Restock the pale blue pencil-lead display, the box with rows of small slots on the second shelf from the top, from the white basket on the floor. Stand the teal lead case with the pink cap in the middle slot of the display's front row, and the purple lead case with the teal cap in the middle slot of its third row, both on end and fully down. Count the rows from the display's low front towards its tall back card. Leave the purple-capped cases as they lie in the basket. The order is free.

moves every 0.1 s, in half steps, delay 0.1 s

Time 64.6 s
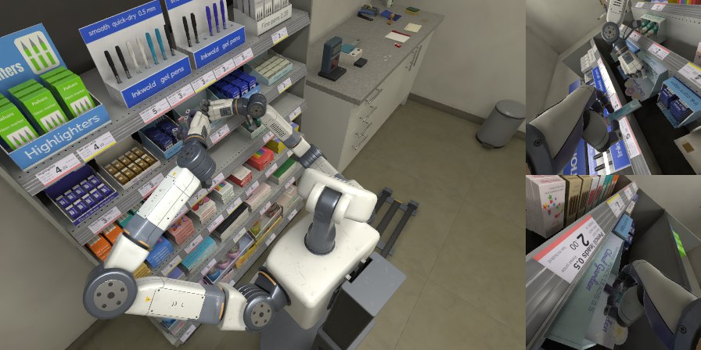C549 R432674493425511565435498424007t518531607i518561608m506544566r490542559l478541553e539723467 L431639426424514564436501423007t518469607i518439608m506455562r490457556l478458551e410653311

hold
hold
R500496500 L500500500
R500492500
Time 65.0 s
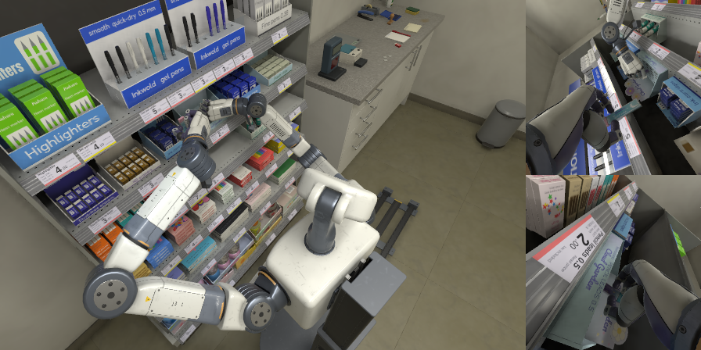C549 R432674493424511565435498424007t518531607i518561608m506544566r490542559l478541553e539723467 L431639426424514564436501423007t518469607i518439608m506455562r490457556l478458551e410653311

R500490500
R500492500
R500494500
R500496500
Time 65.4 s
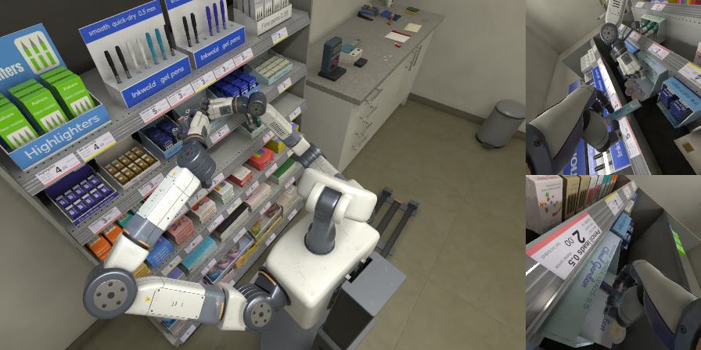C549 R432672493424510565435498424007t518531607i518561608m506544566r490542559l478541553e539722468 L431639426424514564436501423007t518469607i518439608m506455562r490457556l478458551e410653311

hold
R500498500
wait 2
Lt498497498
R500502498500502500500t499501499i501496498
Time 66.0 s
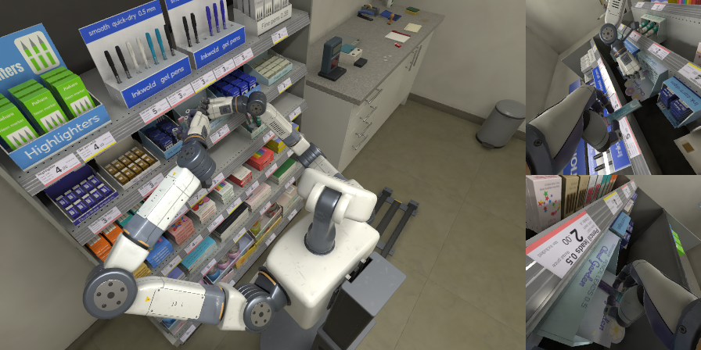C549 R432671493424510565435498424007t518531607i518561608m506544566r490542559l478541553e539722468 L431639426424514564436501423007t518469607i518439608m506455562r490457556l478458551e410653311

R499506496504506499500
R501508496506506499500
R502508498
R500508500502502498500
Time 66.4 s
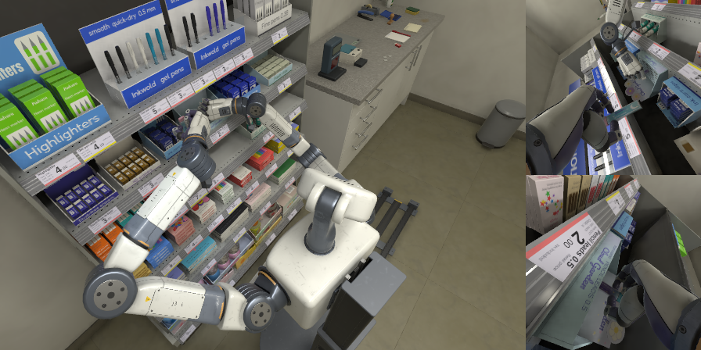C549 R432672492426509567433500426007t518531607i518560608m506544566r490542559l478541553e539722468 L431639426424514564436501423007t516469607i518439608m506455562r490457556l478458551e410653311

R500508502
R500506500
R500508500502500500500
R500508498
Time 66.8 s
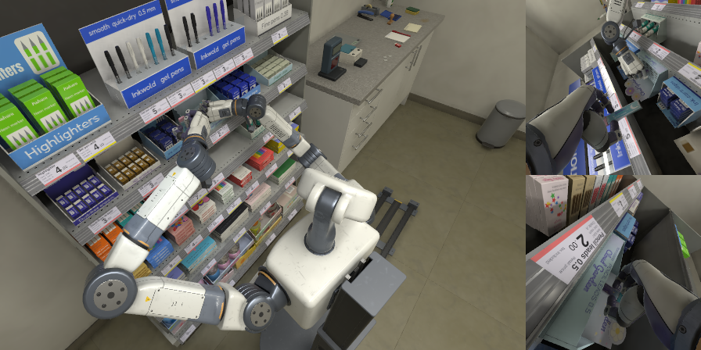C549 R432673492427510568432501427007t518531607i518560608m506544566r490542559l478541553e539723468 L431639426424514564436501423007t516469607i518439608m506455562r490457556l478458551e410653311

hold
R498498502498500500500
hold
hold
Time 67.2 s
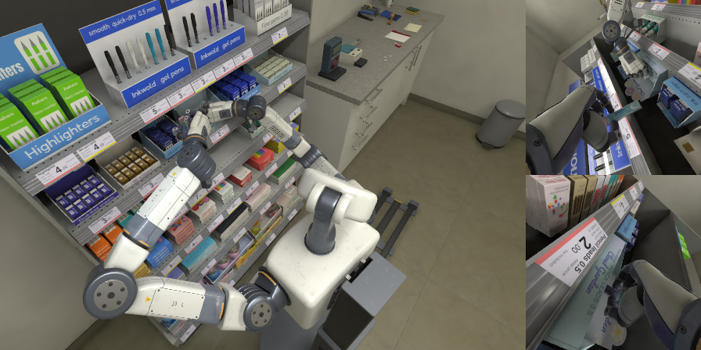C549 R432674492427509568432501427007t517531607i518560608m506544566r490542559l478541553e540723467 L431639426424514564436501423007t516469607i518439608m506455562r490457556l478458551e410653311

hold
hold
R502498498
R500498500
